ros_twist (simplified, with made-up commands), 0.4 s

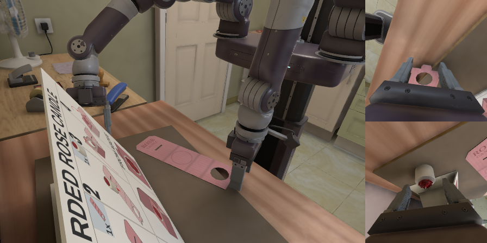R 648 -204 88, 26 43 -87, -86 51 0, 79. L 429 138 35, -1 1 -100, 97 23 -1, 64. Base. Camera 849 313 434, -64 -58 -51, -70 72 5

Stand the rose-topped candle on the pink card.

right_twist: {linear: {x: 0.020, y: 0.031, z: -0.099}, angular: {x: 0.00, y: 0.00, z: 0.00}}
right_gripper: {position: 0.079}
left_twist: {linear: {x: 0.007, y: -0.007, z: -0.020}, angular: {x: -0.01, y: -0.01, z: 0.00}}
left_gripper: {position: 0.035}
cmd_vel: {linear: {x: 0.000, y: 0.000}, angular: {z: 0.000}}
